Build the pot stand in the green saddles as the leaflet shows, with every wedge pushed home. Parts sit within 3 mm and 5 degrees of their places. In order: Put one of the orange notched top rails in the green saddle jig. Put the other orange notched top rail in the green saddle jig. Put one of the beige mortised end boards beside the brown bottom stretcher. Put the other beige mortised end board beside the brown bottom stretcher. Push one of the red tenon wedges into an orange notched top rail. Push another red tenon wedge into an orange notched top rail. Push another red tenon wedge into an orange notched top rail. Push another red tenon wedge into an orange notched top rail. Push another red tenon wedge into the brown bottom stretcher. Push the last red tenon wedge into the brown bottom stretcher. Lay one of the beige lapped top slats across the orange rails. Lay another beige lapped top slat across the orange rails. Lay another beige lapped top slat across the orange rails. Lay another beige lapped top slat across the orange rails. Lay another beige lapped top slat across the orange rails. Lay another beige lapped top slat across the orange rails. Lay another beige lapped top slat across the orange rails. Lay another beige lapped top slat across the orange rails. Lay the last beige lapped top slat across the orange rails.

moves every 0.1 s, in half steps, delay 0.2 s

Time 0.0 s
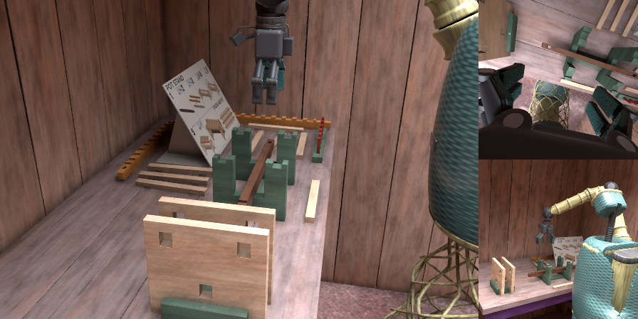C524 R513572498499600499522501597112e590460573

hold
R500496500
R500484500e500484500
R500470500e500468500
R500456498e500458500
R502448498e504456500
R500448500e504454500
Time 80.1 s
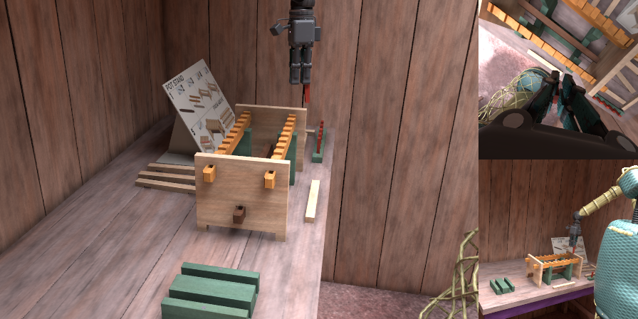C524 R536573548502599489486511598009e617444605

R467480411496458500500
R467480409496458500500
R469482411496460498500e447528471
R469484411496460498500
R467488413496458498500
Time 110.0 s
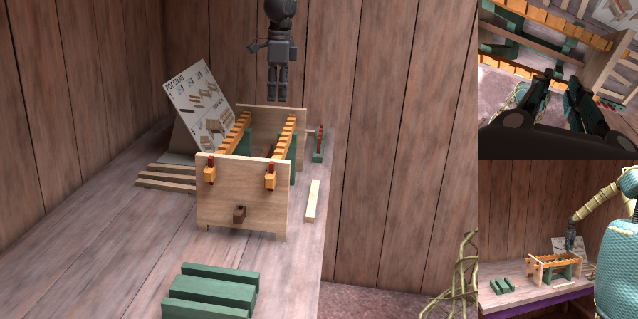C524 R526588564499600500523500597030e606444591

R544518572502540500500e523488512
R543518570502540500500
R543518568502540500500
R543516570502540500500
R545520570500540498500
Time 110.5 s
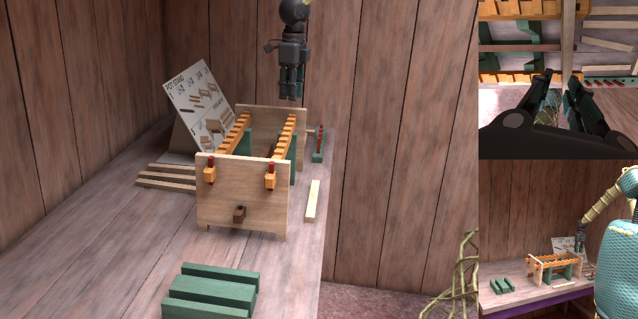C524 R537592582499600499554501584030e611442595

R544522572500540498500e514500519
R541522570500540500500e514502519
R543522570502540500500e512502517
R543524568502540500500
R543526570502540500500
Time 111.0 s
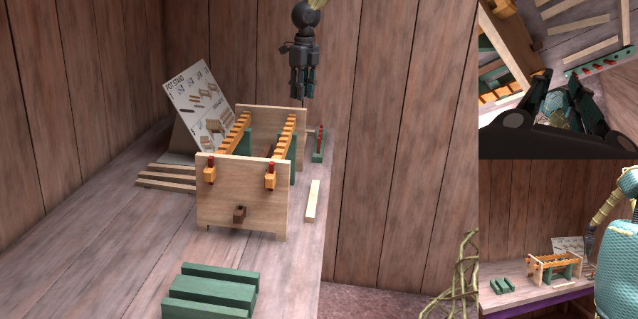C524 R548598602499600499582501557030e616442599

R543528570500540500500
R544530572500542500500
R544534572502542500500
R543536570502540500500
R543542568502538500500e497526534
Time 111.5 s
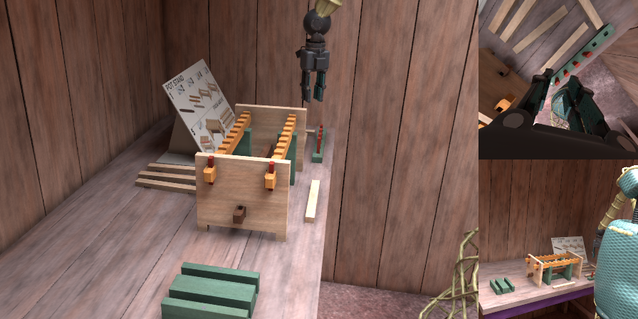C524 R561607623499600499598501518030e618445607

R545550570500540500500
R541562568500538500500
R539574562502536500500
R526572542502526500500
R514560521502514500500
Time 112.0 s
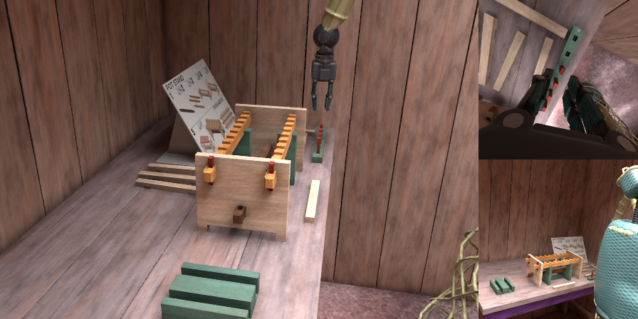C524 R572623642499600499598501482030e616455618

R507536505
R502512500
hold
hold
hold
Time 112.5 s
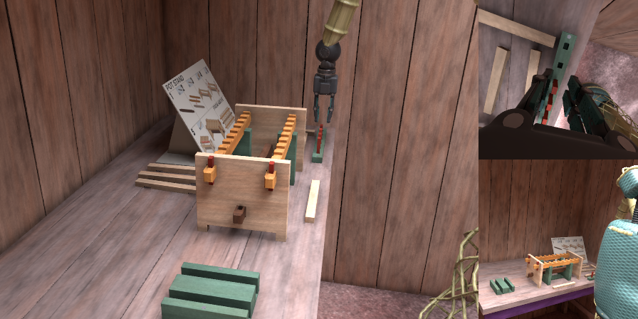C524 R574632645499600500597501476030e612462622

hold
R498516500
R496530500
R498536500
R498532498
R502518498
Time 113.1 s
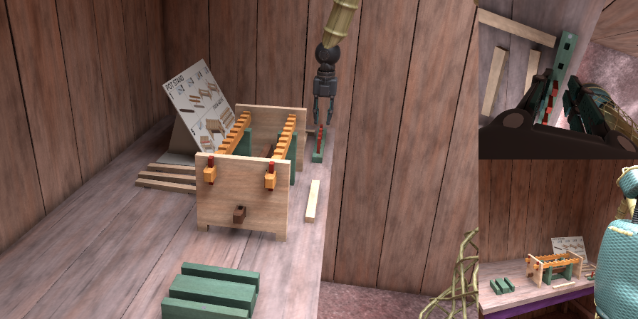C524 R574635645499600500597501476030e610465622

hold
hold
hold
R500500500500500500470
hold
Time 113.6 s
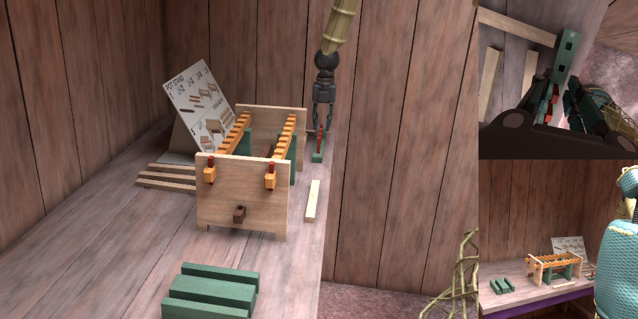C524 R574639645499600500597501476030e607468623

hold
hold
R500496498
R500474498
R498448498
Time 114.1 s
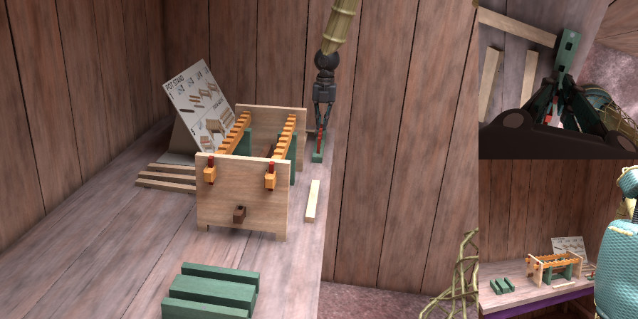C524 R574639645499600500597501476009e607468624

R487422491e534444476
R474408483500500496500e530440463
R457410472499500494500e515444452
R442420466497500494500e501456448
R434430463497500494500e489466447
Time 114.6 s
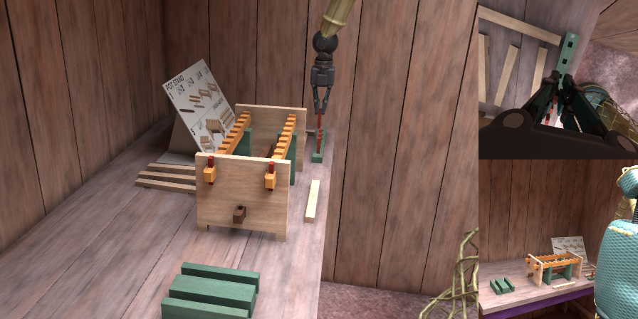C524 R570622643500600500597500477009e614457618

R429436459497500494500e483474449
R425440455497500494500e479482450
R423446454497500494500e475488452
R421448452499500494500e473494454
R421450452499500494500
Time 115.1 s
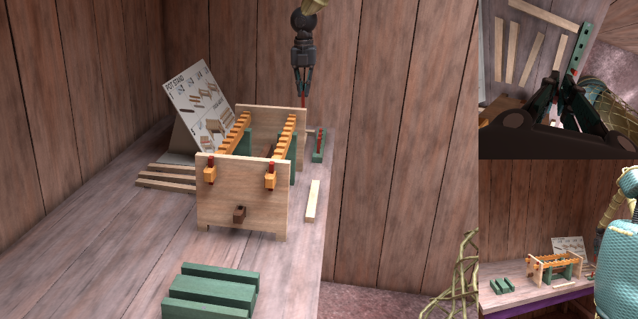C524 R549602631506600498597494477009e609447601

R421454454497500494500
R419456454497500494500
R417456452497500494500
R417462450497500494500
R416468448497500492500
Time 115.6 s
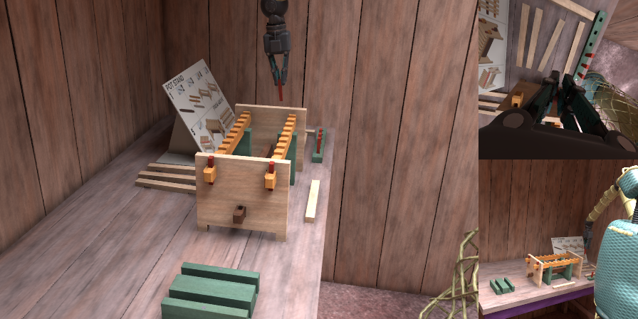C524 R530590619511599497597488477009e602447591

R417478450497500494500e453530471
R423498456497500494500e452538479
R438518464500500496500e454542485
R461534476500500498500e463538492
R481538488
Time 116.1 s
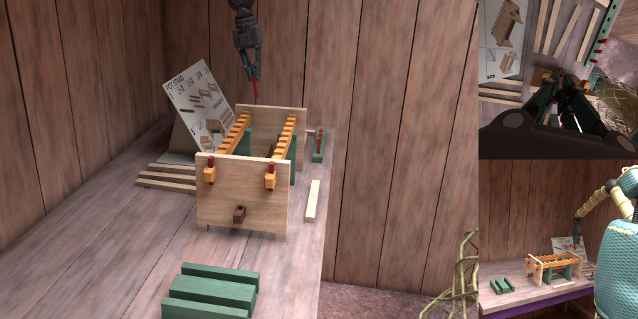C524 R507586605519598495595481477009e588457581

R496526496
R500508500
hold
hold
R500502498
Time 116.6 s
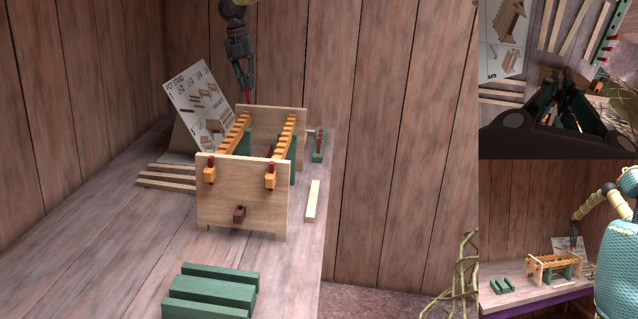C524 R504592604518598495595481477009e584461580

R500506496
R499508494
R499508494
R499508494
R500508496
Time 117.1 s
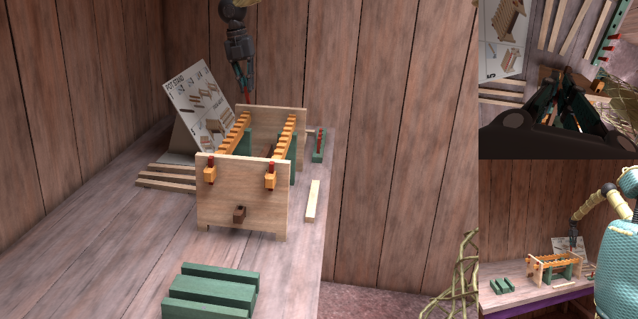C524 R504593603519598495595481477009e583462580

R498506498
R496504500
R494502501
R496502500500500504500
R504502500503500512500
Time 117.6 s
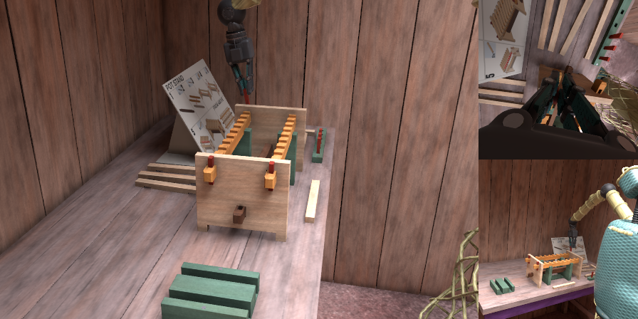C524 R503594603519598495595481477009e582463580

R508500497504500516500
R510498497504500518500
R510500497504500516500
R510502497504500516500
R510502497503500514500
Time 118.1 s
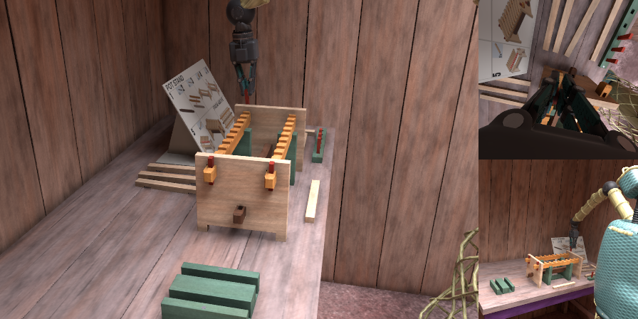C524 R505595602506600498597494477009e587457580

R506500499503500510500
R504502500
R502506498
R500510498502500498500
R500510498
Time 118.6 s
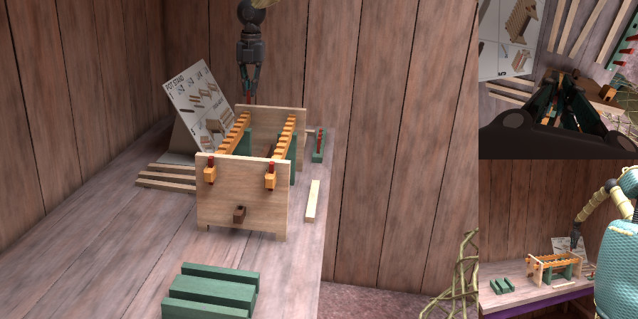C524 R507596602499600500597501477009e590454579

R502510498504500500500
R502510498
R500510498504500500500
R500510498
R500510498
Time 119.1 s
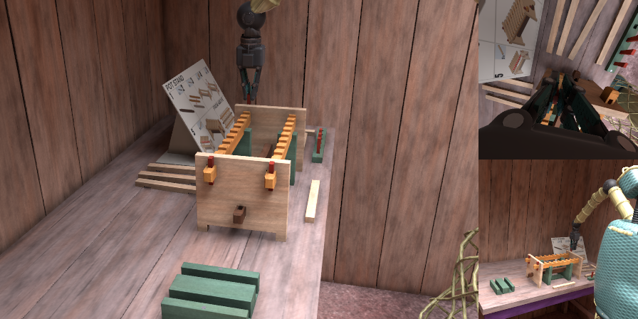C524 R507599602499600502597501477009e587455576

R500510498
R500510498
R500512498498500500500
R500512500496500500500
R502512500
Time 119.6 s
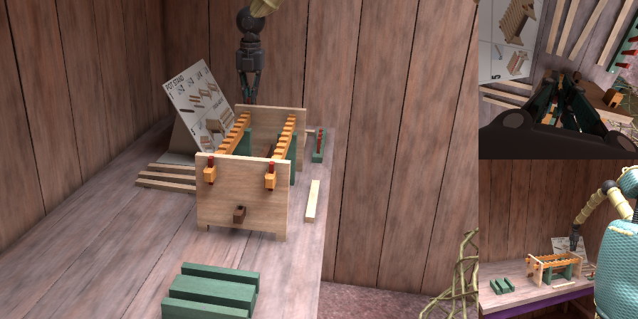C524 R507602602500600503597501477009e586457576

R502510500496500502500
R500510498
R500510498
R500510498
R500506500
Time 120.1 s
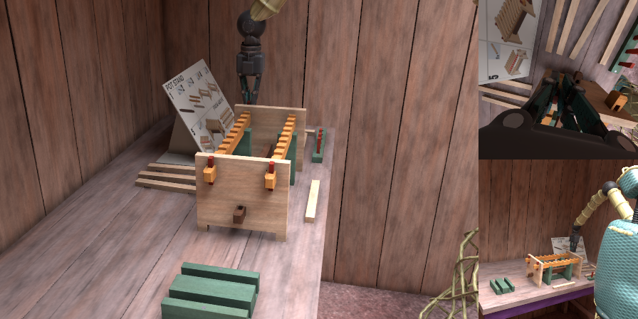C524 R507604602499600500597501477009e586458579

hold
hold
R500500500498500500521
hold
hold
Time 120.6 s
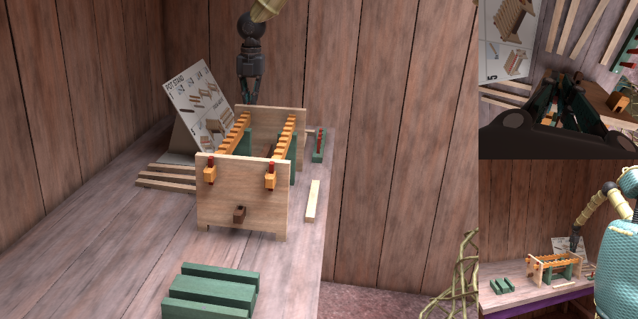C524 R507605602499600500597501477013e585459580

hold
R502490500
R502466504e516482502
R507446507e528470503
R519438512e536462502
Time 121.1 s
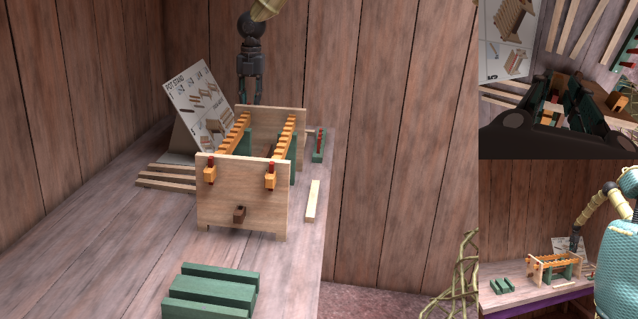C524 R507604602499600499597501477030e586459580

R538446518e543458506
R559466528e546462517
R578490536e547468529
R589510543e544476536
R591524545e538484538
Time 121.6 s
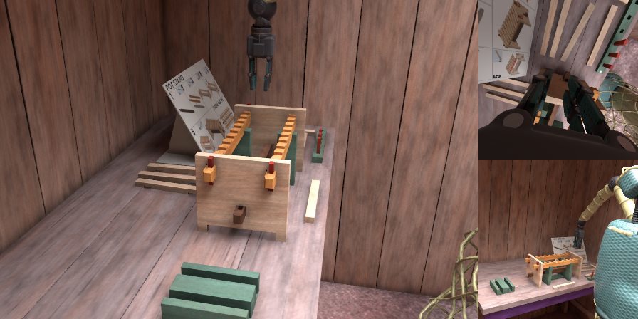C524 R519592608498600499597502477030e599447584

R589532541e532492539
R588536539e530498539
R589540541e526502540
R587542541e522506542
R582546540e520510542
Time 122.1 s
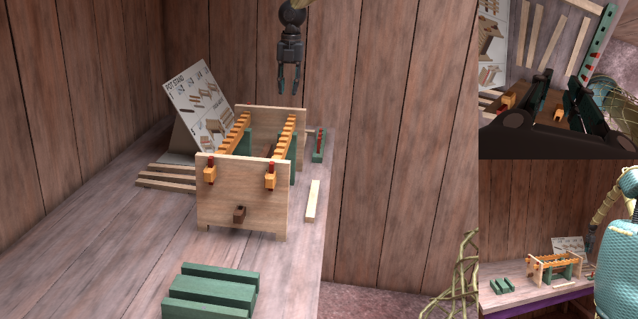C524 R541600619498600499597502477030e607445593

R582552538e517516545
R576556536
R570564533500500498500
R559576528
R542580520
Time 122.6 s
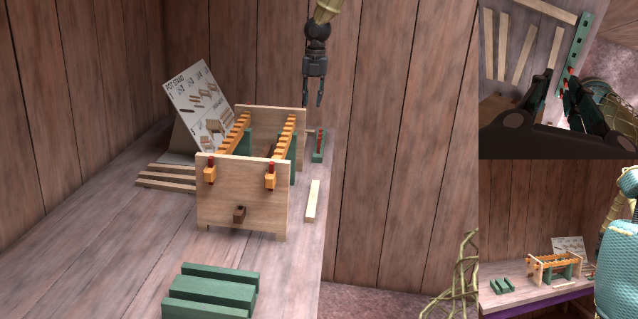C524 R563614630498600499597501477030e612448606

R525568511
R510546503
R504520498
hold
hold
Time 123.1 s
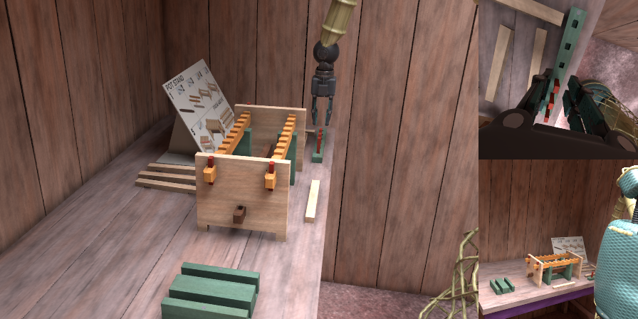C524 R571631634499600499597500477030e607460615

hold
R500516500
R500532500
R500538500
R500532500
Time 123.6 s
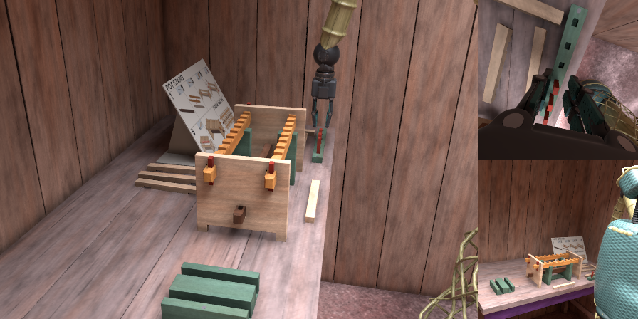C524 R571635634499600499597500477030e605463616

R500518498
hold
hold
hold
R500500500500500500470
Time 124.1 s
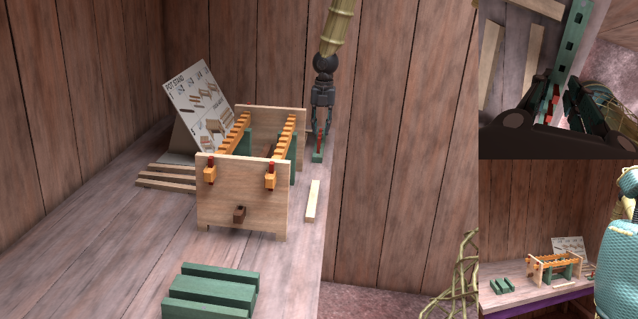C524 R571639634499600499597500477030e602467617

hold
hold
R500498498
R500494498
R500472498
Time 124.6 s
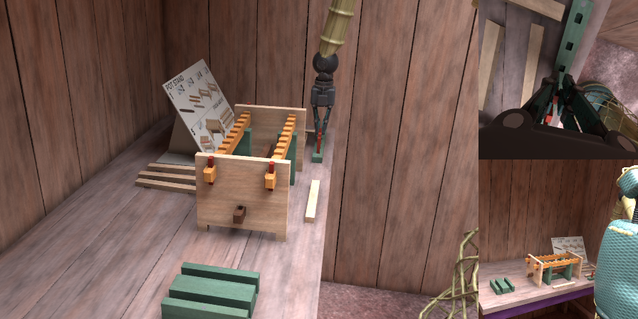C524 R571639634499600499597500477009e602467617

R500446500
R500420498e544440481
R497404494e553428472
R493394491e554426462
R491396487e550432457
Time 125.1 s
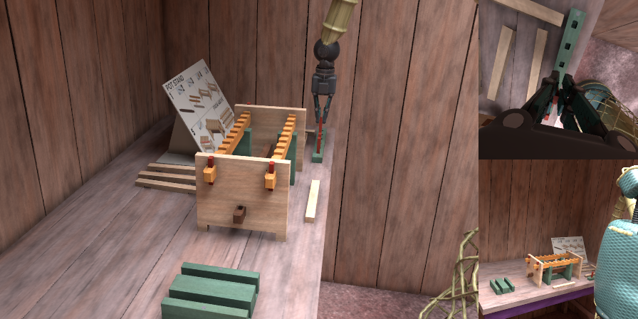C524 R570623634499600499597501477009e611454613

R484398482500502496500e543436453
R479404474499502494500e535444450
R468410465499500492500
R459418454497500492500
R448434439497500490500
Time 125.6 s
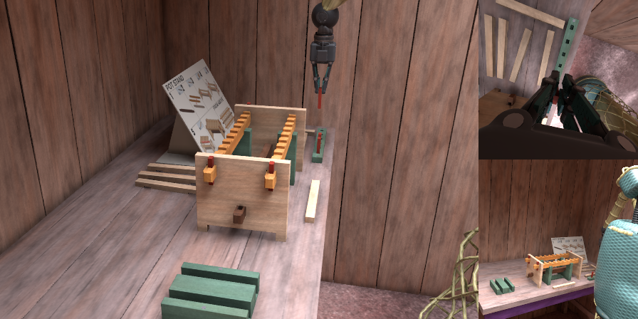C524 R566597628502600499597498476009e622438599

R441454430497500490500
R434480424497500488500e457506450
R432498423497498488500e446518459
R432514423495500488500
R436524426495500490500
